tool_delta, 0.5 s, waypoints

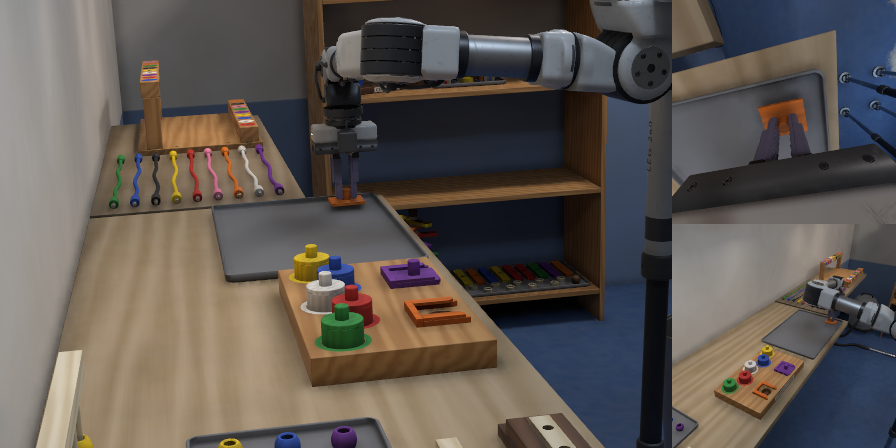R -4 449 1946, -1 100 -1, 99 1 16, 15. Base. Camera 481, -1 25 97, 100 5 0

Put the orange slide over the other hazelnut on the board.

R407508460498500500493 B500500500
